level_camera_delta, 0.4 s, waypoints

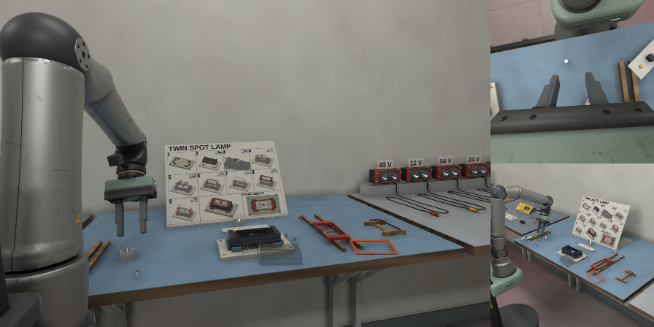R -271 226 626, 12 88 -45, -99 7 -11, 40. Base. Camera 318, 0 13 99, 100 3 0

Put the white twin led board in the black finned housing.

R400502476505568498500
